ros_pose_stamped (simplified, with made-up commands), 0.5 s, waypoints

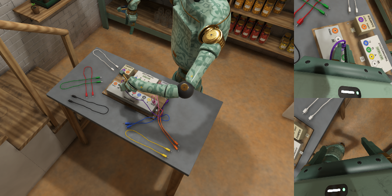R 386 -312 198, 21 -1 -98, -1 -100 1, 110. L 545 111 94, 12 -67 -74, -98 -18 1, 11. Base. Camera 706 1003 1195, -19 -55 -81, -94 33 0
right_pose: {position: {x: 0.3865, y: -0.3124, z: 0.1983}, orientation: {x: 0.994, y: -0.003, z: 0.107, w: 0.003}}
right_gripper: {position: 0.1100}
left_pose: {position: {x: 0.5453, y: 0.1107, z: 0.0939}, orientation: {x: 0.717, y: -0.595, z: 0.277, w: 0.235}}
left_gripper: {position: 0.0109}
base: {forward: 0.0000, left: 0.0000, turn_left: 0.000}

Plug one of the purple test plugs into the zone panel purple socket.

right_pose: {position: {x: 0.3864, y: -0.3125, z: 0.1983}, orientation: {x: 0.994, y: -0.003, z: 0.107, w: 0.003}}
left_pose: {position: {x: 0.5450, y: 0.1096, z: 0.0762}, orientation: {x: 0.717, y: -0.593, z: 0.278, w: 0.239}}
left_gripper: {position: 0.0000}
base: {forward: 0.0001, left: 0.0000, turn_left: 0.000}
